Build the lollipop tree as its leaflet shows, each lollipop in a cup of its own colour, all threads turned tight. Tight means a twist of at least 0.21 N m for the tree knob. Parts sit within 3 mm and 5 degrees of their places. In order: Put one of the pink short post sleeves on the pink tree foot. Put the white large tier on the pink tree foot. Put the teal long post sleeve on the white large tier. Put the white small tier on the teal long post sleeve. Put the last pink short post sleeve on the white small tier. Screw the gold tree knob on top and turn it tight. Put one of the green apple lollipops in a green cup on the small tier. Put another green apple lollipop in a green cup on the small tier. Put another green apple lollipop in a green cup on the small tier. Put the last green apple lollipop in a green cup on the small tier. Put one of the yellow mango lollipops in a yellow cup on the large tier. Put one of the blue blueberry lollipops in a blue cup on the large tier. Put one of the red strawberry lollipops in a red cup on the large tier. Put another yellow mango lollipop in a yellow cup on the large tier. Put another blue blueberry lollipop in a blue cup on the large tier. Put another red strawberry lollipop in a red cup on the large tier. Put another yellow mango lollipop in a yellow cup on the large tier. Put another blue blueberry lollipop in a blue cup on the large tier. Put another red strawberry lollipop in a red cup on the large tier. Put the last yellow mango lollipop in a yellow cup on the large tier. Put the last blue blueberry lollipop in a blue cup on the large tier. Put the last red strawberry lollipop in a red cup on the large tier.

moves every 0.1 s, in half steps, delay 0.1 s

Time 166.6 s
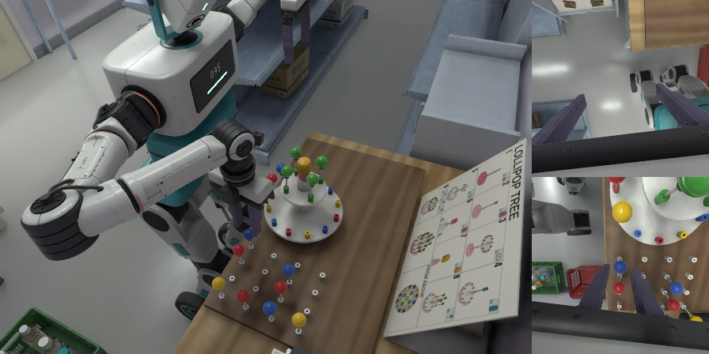C547 R480677379500600500583499444039e419608334 L516642514500600500460500408128e509607582

R502526502
R500534502e506504501
R500534500
R500528500
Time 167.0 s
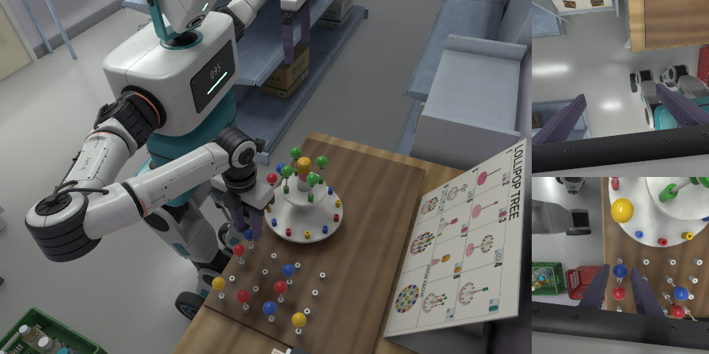C547 R480682379500600499583499444039e420609334 L516642514500600500460500408128e509607582

R500520500
R500510500
hold
hold
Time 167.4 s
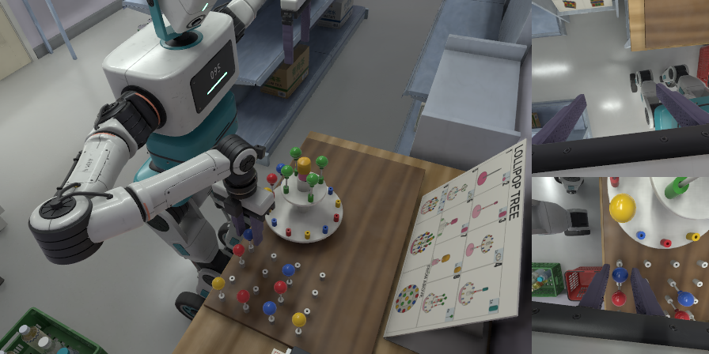C547 R480686379501600500583499444039e421610334 L516642514500600500460500408128e509607582

R500500500500500500482
hold
hold
hold
hold
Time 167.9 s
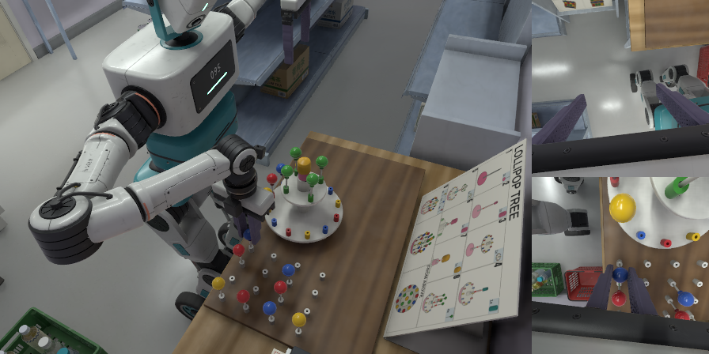C547 R480686379501600500583499444026e421610334 L516642514500600500460500408128e509607582

hold
R500500500500500500494
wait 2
R500480500
R500456500
R500440500500494500500
R504432503500490502500
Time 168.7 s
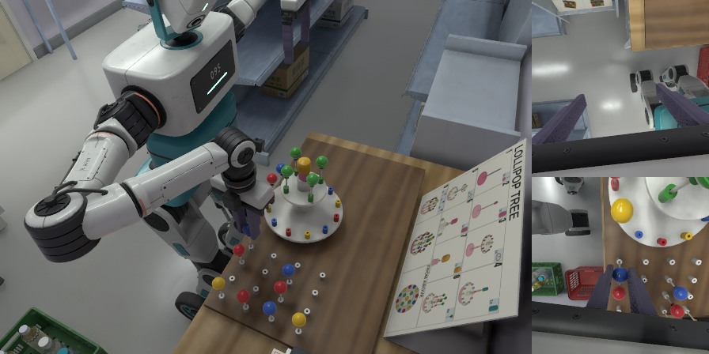C547 R480680379501600500583499444026e420609334 L516642514500600500460500408128e509607582

R518432513500486502500e525464510
R536440527500482502500e546454516
R552452539500480500500
R559464547500480500500
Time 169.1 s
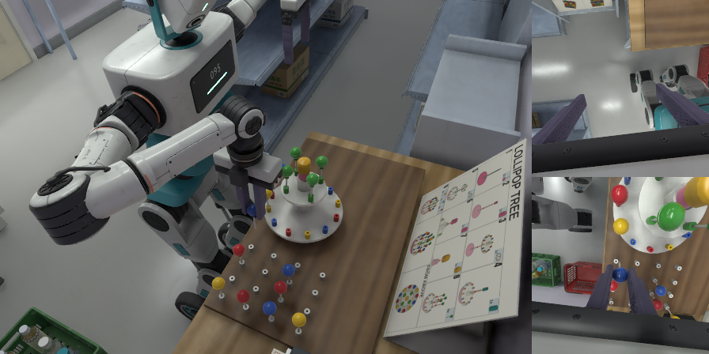C547 R486665383500600499589500455026e425601336 L516642514500600500460500408128e509607582

R548488537502482500500
R530512524502486498500
R514528511500492498500
R504532503500496498500
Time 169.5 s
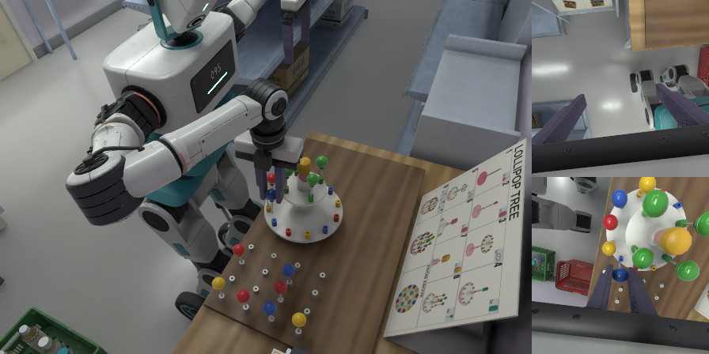C547 R495664390500600500594500466026e438597341 L516642514500600500460500408128e509607582

R500522500
hold
hold
hold
R500502498
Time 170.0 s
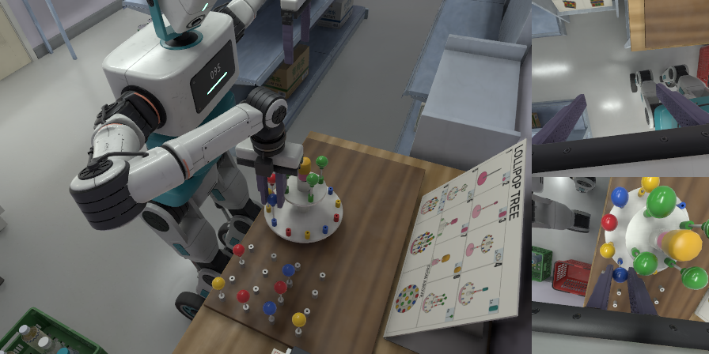C547 R495668390500600500594500467026e439599340 L516642514500600500460500408128e509607582

R501504494
hold
R500504498
R500510500
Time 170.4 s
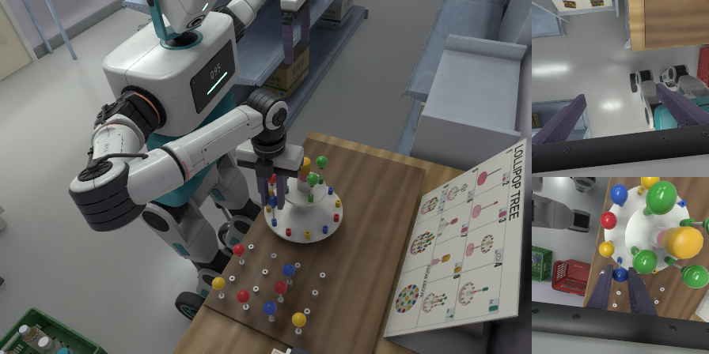C547 R495669389500600500594500467026e438599340 L516642514500600500460500408128e509607582

R500516502
R500522500
R500524500e504502501
R500516500
